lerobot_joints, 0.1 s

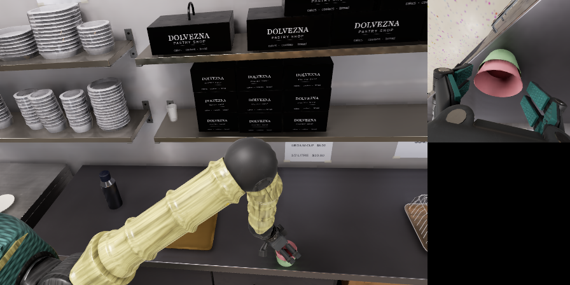R joints 155 52 -33 115 43 27 -52, 505 -756 67, 28 -41 -87, 83 56 0, 102. Torso joints 751. Camera -302 -681 1110, 82 17 -55, 14 -99 -9
{"j1.pos": 155.0, "j2.pos": 52.4, "j3.pos": -33.2, "j4.pos": 115.2, "j5.pos": 43.3, "j6.pos": 27.0, "j7.pos": -51.8, "grip.pos": 91, "t1.pos": 751.1}

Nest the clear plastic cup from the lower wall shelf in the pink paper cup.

{"j1.pos": 155.4, "j2.pos": 51.8, "j3.pos": -33.5, "j4.pos": 115.7, "j5.pos": 43.5, "j6.pos": 26.9, "j7.pos": -51.6, "grip.pos": 91, "t1.pos": 751.2}
